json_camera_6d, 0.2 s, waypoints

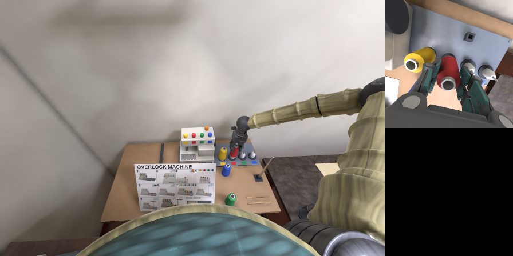R 292 135 968, 0 69 72, 100 -4 3, 44. Base. Head -13 46. Camera 920, 0 -70 -72
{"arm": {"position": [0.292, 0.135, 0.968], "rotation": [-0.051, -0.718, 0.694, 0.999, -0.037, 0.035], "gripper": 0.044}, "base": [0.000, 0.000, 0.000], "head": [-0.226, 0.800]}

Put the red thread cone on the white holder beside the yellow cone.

{"arm": {"position": [0.292, 0.152, 0.986], "rotation": [-0.037, -0.721, 0.692, 0.999, -0.030, 0.023], "gripper": 0.033}, "base": [0.000, 0.000, 0.000], "head": [-0.212, 0.801]}
